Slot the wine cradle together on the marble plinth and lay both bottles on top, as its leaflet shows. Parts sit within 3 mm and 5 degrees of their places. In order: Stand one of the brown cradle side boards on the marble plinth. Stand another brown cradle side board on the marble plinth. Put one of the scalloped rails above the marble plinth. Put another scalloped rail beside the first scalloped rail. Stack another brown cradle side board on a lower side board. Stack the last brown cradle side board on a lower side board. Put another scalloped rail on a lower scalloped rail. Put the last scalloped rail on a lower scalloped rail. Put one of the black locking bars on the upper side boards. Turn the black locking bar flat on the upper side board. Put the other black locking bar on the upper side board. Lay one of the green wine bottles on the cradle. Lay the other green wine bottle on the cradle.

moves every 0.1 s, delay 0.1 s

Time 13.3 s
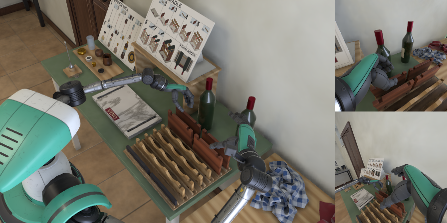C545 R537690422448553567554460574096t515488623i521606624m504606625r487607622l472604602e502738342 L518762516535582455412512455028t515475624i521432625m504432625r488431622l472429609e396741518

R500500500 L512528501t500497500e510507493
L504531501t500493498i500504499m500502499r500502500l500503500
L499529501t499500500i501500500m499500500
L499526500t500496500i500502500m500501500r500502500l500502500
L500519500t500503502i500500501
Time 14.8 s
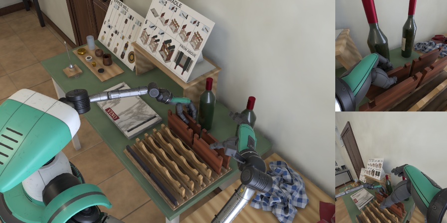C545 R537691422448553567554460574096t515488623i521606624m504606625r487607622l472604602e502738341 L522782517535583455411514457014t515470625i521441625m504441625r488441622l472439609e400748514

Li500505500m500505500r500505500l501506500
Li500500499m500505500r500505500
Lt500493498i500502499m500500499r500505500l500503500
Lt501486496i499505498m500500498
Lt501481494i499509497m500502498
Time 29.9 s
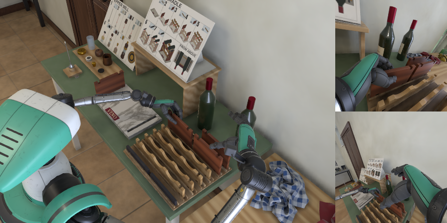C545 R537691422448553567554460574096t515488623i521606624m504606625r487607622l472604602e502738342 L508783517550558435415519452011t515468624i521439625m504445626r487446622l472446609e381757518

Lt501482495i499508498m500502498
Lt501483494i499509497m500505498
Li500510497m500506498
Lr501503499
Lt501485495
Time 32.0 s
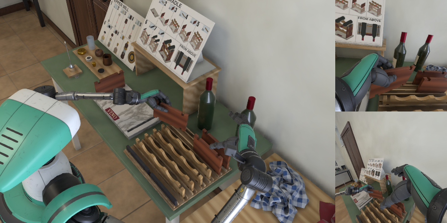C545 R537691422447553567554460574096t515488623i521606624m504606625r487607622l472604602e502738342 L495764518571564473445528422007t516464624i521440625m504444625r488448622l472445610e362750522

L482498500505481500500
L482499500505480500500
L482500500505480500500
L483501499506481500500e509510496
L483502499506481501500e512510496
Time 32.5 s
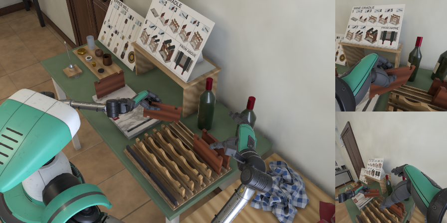C545 R537691422447553567554460574096t515488623i521606624m504606625r487607622l472604602e502738342 L485762520576564505475537410007t516464624i521440625m504444625r488448622l472445610e361756519

L483503500505481501500e514512494
L483505500505481501500e516514492
L484507500505481501500e517514492
L484509500505480501500e518514491
L484512500506480501500e518513491
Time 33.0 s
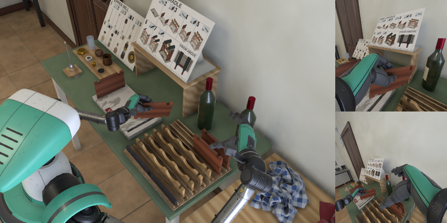C545 R537691422448553567554460574096t515488623i521606624m504606625r487607622l472604602e502738342 L476764521569562537506546411007t516464624i521440625m504444625r488448622l472445610e368762516

L485514500506481501500
L486517500505483501500
L489520500504486501500e510519485
L492520499502490501500e505520484
L496517500501495501500t500484495r499501500e500515487
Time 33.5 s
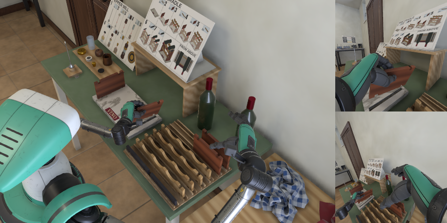C545 R537691422448553567554460574096t515488623i521606624m504606625r487607622l472604602e502738342 L468771523554557562533554422007t516464624i521440625m504444625r488448622l472445610e374770510

L499510500e499508492
L500505500
hold
Li499510496r501500500
hold
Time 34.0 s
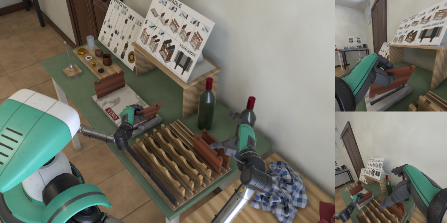C545 R537691422448553567554460574096t515488623i521606624m504606625r487607622l472604602e502738341 L467776523551557565536554424007t515464624i521440625m504444625r487447622l472445610e374774507

hold
L500503499501499500500r500501499
L501507499502498501500e503507493
L502509499503498501500e503509490
L502508499503498501500e502509490
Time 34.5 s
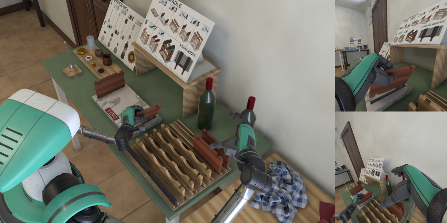C545 R537691422448553567554460574096t515488623i521606624m504606625r487607622l472604602e502738342 L467777523550556566536556425007t515464624i521441625m504444625r488447622l472445610e375775505

L503505499502499501500e502507492
L503503501e502506493
L504500502e501505494
L503501502e501506494
L501504500502500498500e498507493
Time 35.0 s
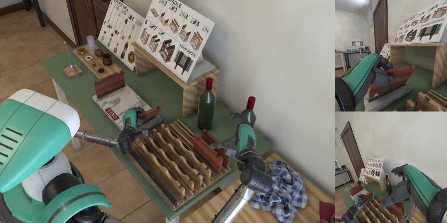C545 R537690422448553567554460574096t515488623i521606624m504606625r487607622l472604602e502738341 L469779523548555568537558427007t515464624i521441625m504444625r487447622l472445610e376779501

L498506499503500496500e495508492
L496508498504500495500e493507491
L497508498504499495500e494507491
L499505498501499496500e497507491
L501502499499500498500e500507491
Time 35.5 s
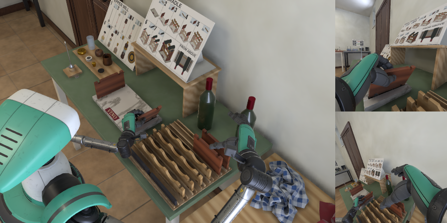C545 R537690421448553567554460574096t515488623i521606624m504606625r487607622l472604602e502738341 L467781521551548571541559431007t515464624i521441625m504444625r487447622l472445610e373783497

L503500499498500499500e501506492
L502499499497500499500e501505492
L499498502495500498500
L497497505493501496500
L495496507492501494500
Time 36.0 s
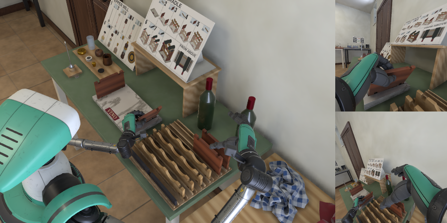C545 R537691422448553567554460574096t515488623i521606624m504606625r487607622l472604602e502738342 L468781521552551569543554428007t514465625i521441625m504444625r487446622l472445610e373786493

L495497507492501494500
L495498507493500494500
L494499507493500495500
L494500508492500495500
L495500508492500494500
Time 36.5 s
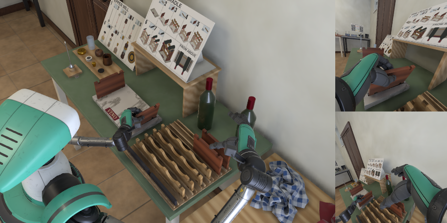C545 R537690421448553567554460574096t515488623i521606624m504606625r487607622l472604602e502738341 L465780524558554561547539421007t515465625i521441625m504444625r487446622l472445610e369786493

L494502510491499493500
L492504512490499493500
L494506510493499495500
L497508507
L499509504499500501500e496498503
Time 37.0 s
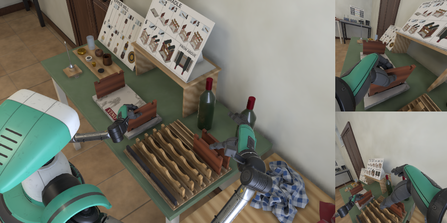C545 R537690421448553567554460574096t515488623i521606624m504606625r487607622l472604602e502738341 L462780528564555553551522417007t517464625i521442625m504444625r487446622l472445610e365786493

L499509503t497484494i500508497r500502499
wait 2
Lt494486495i499509497
hold
L501505501
L500497500499500500500
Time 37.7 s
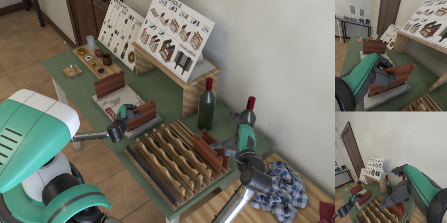C545 R537690421448553567554460574096t515488623i521606624m504606625r487607622l472604602e502738341 L462781529564555553551521417006t518464624i521441625m504444625r487447621l472445610e363785494

L500489499500500501500
L504488497505501505500
L507492493509501510500
L509496491511501513500t495485494
L509497491511502513500
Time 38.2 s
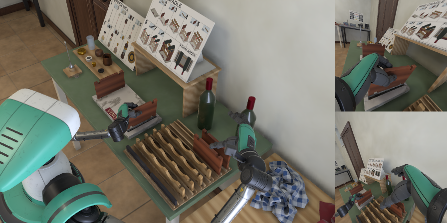C545 R537691422448553567554460574096t515488623i521606624m504606625r487607622l472604602e502738342 L463778528560557556548530418007t516464625i521441625m504444625r487447622l472445610e367785495

L509497491510502513500e512495506
L508498492510502512500
L506498495507501508500
hold
hold
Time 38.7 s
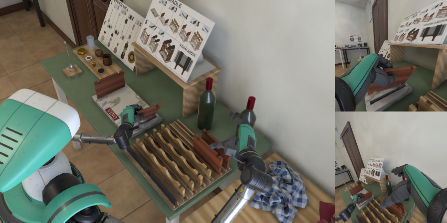C545 R537691422448553567554460574096t515488623i521606624m504606625r487607622l472604602e502738341 L467777524550558565537553424007t515465624i521442625m504444625r487446622l472445610e373783496

hold
hold
hold
L499503499500500498500
L500507498501499496500
L500510497502499495500
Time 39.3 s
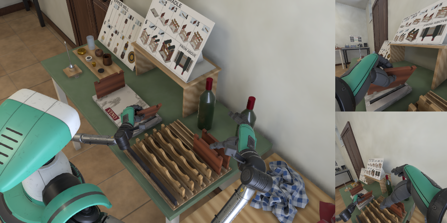C545 R537691422448553567554460574096t515488623i521606624m504606625r487607622l472604602e502738341 L467777524551557565538553424007t515465624i521442625m504444625r487446622l472445610e372783496

L500509497502499495500
L502505499
L503502501500499499500
L504500502
L503501501
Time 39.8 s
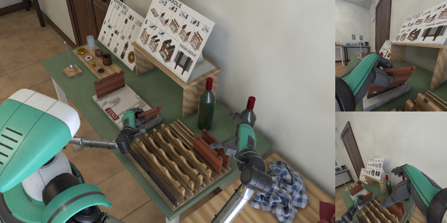C545 R537691422448553567554460574096t515488623i521606624m504606625r487607622l472604602e502738341 L468781523552553567542552426007t515465624i521442625m504444625r487446622l472445610e372785494

L501503499502500498500
L498506498503500496500
L496507498504500495500
L496507497503500495500
L499504497
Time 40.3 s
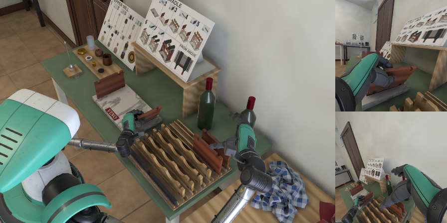C545 R537690421448553567554460574096t515488623i521606624m504606625r487607622l472604602e502738341 L467782522555547569545552428007t515465624i521442625m504444625r487446622l472445610e372786493

L501500498499499499500
L501499498498499499500i500507498
L501498498497500499500
L499497500495501497500
L497496504493501495500e496499503
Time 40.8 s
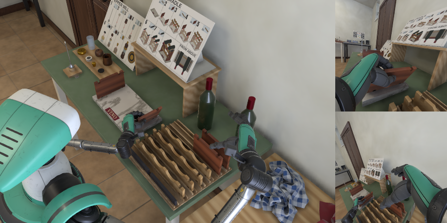C545 R537691422448553567554460574096t515488623i521606624m504606625r487607622l472604602e502738341 L468783521556548568547549427007t514465624i521443625m504444625r487445622l472445610e372786492

L495496506492500495500e494498504
L495497506492500495500
L494498506492500494500
L494498506492501494500
L495498507493501494500
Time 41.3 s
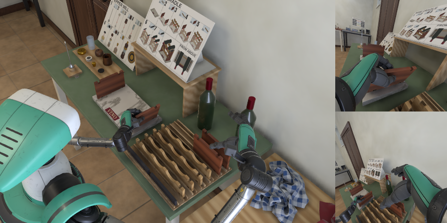C545 R537691422448553567554460574096t515488623i521606624m504606625r487607622l472604602e502738341 L465782524561551560551533420007t514465624i521443625m504444625r487445622l472445610e369786493

L494499507492500494500
L493500509491499493500
L492501509490499493500
L494502508493499495500t499483494i500505498
L496503505
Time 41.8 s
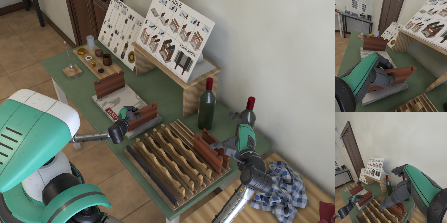C545 R537691422448553567554460574096t515488623i521606624m504606625r487607622l472604602e502738341 L462782528567553552554514417007t514465624i521443625m504444625r487445622l472445610e364786492

L498504502
L499503501
L499502500
Le499498503
hold
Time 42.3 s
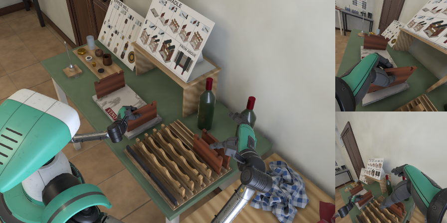C545 R537690421448553567554460574096t515488623i521606624m504606625r487607622l472604602e502738341 L462783529567553552554513417007t515465624i521442625m504444626r487446622l472445610e363786492

hold
L500501500t498488496i500505498m501504498
Lt499496499i500502499m500502499r500501500
L500500500t500501500i500499500m500499500r500499500
L500499500t500501500i500499500r500498500l500498500
Lt499502500i500498500m500498500r500498500l500497500
L500498500t500499500i499500500m500500499r500499500l500499500
L496494497t500503500i500497500m500497500r500497500l500497500
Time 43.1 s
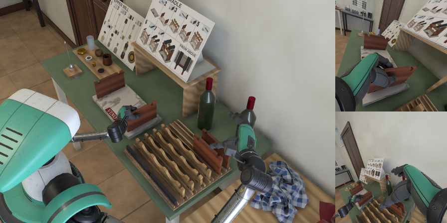C545 R537691422448553567554460574096t515488623i521606624m504606625r487607622l472604602e502738341 L462783529567553552554513417012t515467625i521440625m504442626r487444622l472443609e363786493

L492488494t500506500i500493501m500491500r501492499l500494500
L486481489i500492500l500488500
L483477487500501500500i500495500r500492500
L487478490500503501500i500499500
L495482496500505501500r500497500e494494508
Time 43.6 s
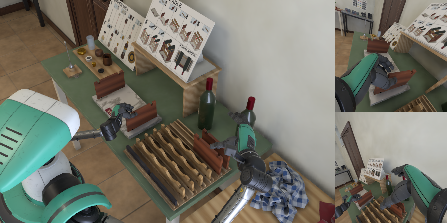C545 R537691422448553567554460574096t515488623i521606624m504606625r487607622l472604602e502738341 L456775525568553551553513416025t515473625i521432625m504433625r487434621l472432610e360785493

L503484502501510502500i500501500e493490513
L509484505501515503500i500501500e490488515
L512484505500518504500e489486515
L514485505500519504500e490485515
L516487504501519504500e491485515
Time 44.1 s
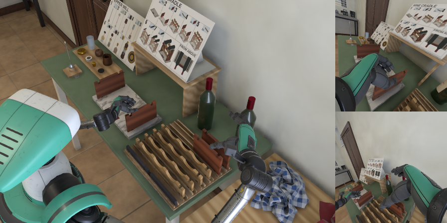C545 R537691422447553567554460574096t515488623i521606624m504606625r487607622l472604602e502738342 L459766525575557535531516406025t515473625i521433625m504433625r488432621l472431610e356780499

L518490503501519504500e494485514
L520492502500520504500
L522494501500520505500
L524495499500520504500
L526497498500519504500
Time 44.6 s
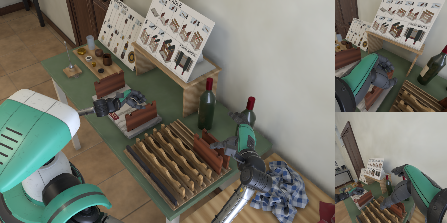C545 R537691422448553567554460574096t515488623i521606624m504606625r487607622l472604602e502738341 L469763525578562511499518402025t515473625i521433625m504433625r488432621l472431610e354773507

L528499497500519504500
L530501496501520504500
L532504494501520504500
L534506492500519504500
L536508490500519504500
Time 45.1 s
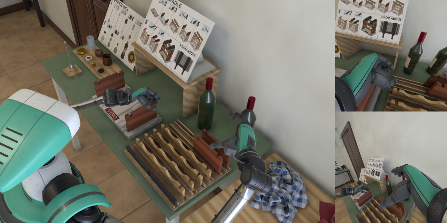C545 R537691422448553567554460574096t515488623i521606624m504606625r487607622l472604602e502738341 L485763522571569482460517410025t515473625i521433625m504433625r488432621l472431610e361768512

L537511488500520504500
L539514485500520504500e533492504
L540516481500519504500
L540520476501519504500
L538523471501519504500
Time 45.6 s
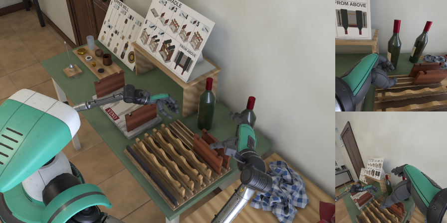C545 R537691422448553567554460574096t515488623i521606624m504606625r487607622l472604602e502738342 L505770513554574460430513429025t515473625i521433625m504433625r488432621l472431610e377765513

L529525465501517504500
L517525462500513503500
L501519467500508502500
L490512475500504501500
L490508486
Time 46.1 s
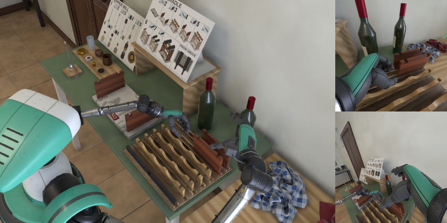C545 R538691422447553567554460574096t515488623i521606624m504606625r487607622l472604602e502738342 L513781495540577449415509448025t515473625i521433625m504433625r488432621l472431610e390766509

L494508494
hold
hold
hold
hold
hold
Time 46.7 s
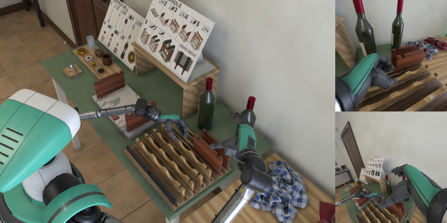C545 R537691422448553567554460574096t515488623i521606624m504606625r487607622l472604602e502738342 L511784493539577449415509449025t515473625i521433625m504433625r488432621l472431610e387768508

L500506499501501499500
L501514499502502499500t500499500i500501500m500502500r500502500l500501500
L501524500t500495499
L500528500t500498500i500501500m500502500l500502500
L499525500t500497500i500501500r500501500
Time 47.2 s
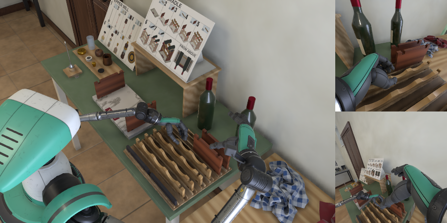C545 R537691422448553567554460574096t515488623i521606624m504606625r487607622l472604602e502738342 L511789492539577449414511451023t515472624i521434625m504434625r488434621l472431610e387770507

L500516500t501494498i500503499m500502499e498502499
L500508500t500501500i500501500m500501500
Lt500502500
hold
Lt500499500i500501500m500503500r500502500l500504500
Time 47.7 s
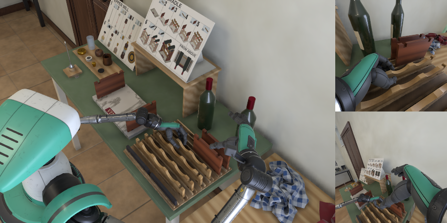C545 R537691422448553567554460574096t515488623i521606624m504606625r487607622l472604602e502738342 L511797492539577449414511450019t515470624i521435625m504436625r488435621l472433610e386771506

Lt500496500i500504500m500505500r500504500l500506500
Lm500505500r500504500l501506500
Lt500497500i500504500m500505500r500504500l501506500
Lt500497500i500504500m500505500r500504500l500506500
Lt500497500i500504500m500505500r500504500l500506500
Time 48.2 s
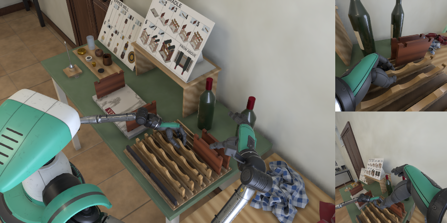C545 R537691422448553567554460574096t515488623i521606624m504606625r487607622l472604602e502738342 L511797492539577449414511450012t515467624i521439625m504441625r488439621l473440610e386771506

Lt500501500i500505500m500506500r500504500l500505500
Lt500496499i500502499m500501499r500506500l500502500
Lt501488496i500504498m500502498
Lt502481493i499505497m500502497
Lt501483494i499507497m500504497
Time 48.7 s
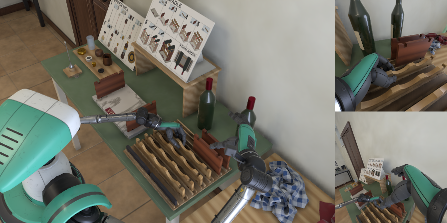C545 R537691422448553567554460574096t515488623i521606624m504606625r487607622l472604602e502738342 L511797493539577449414511450008t515466624i521442625m504444626r487446622l472446610e386771506

Li499509497m501506498r500503499
Lm501506498
hold
Lr501503499
L500498500
L500493500
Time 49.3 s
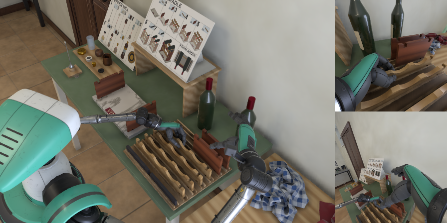C545 R537691422448553567554460574096t515488623i521606624m504606625r487607622l472604602e502738342 L511797493539577449414511450007t516465624i520441625m504444626r487447622l472446610e386771506

L499485500
L498474501
L496464504
L491456512500500499500
L485453520
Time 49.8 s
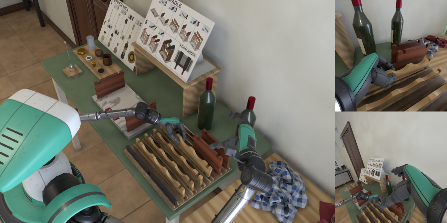C545 R537691422447553567554460574096t515488623i521606624m504606625r487607622l472604602e502738342 L510787493539577450414511450007t516465624i520441625m504444625r488448622l472446610e386769509

L479455528499501499500
L475461533
L472467538499501499500
L471472540499501499500
L469477542499501499500e476485510
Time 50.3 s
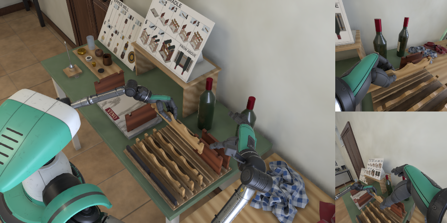C545 R537691422447553567554460574096t515488623i521606624m504606625r487607622l472604602e502738342 L500766508540576449414512451007t516465624i520441625m504445625r488448621l472446610e378760516

L468481543499501499500e476486509
L467484545499500498500t499485495
L467487545498500499500
L467489545498501499500
L467492545
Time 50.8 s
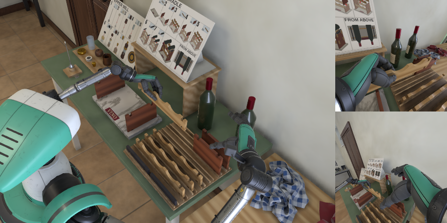C545 R537691422448553567554460574096t515488623i521606624m504606625r487607622l472604602e502738342 L483757532541574447414513451007t516465624i520441625m504445625r488448621l472446610e367754520

L467495545499500499500
L467495545499500499500
L466498546499501499500
L466500546499501499500
L468503544499500499500
